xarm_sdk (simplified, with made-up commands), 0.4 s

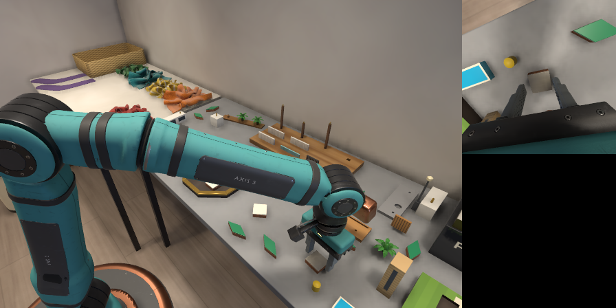R 698 -218 34, 0 0 -100, -24 97 0, 51. Base. Camera 387 -508 637, 25 77 -59, 94 -35 -5
arm.set_servo_cartesian([698.0, -217.7, 34.0, -179.9, -0.1, -165.8])
arm.set_gripper_position(398)
base.move(0.0, 0.0, 0.0)

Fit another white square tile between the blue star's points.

arm.set_servo_cartesian([696.8, -214.7, 25.9, -179.9, -0.1, -165.8])
base.move(0.1, -0.1, 0.0)
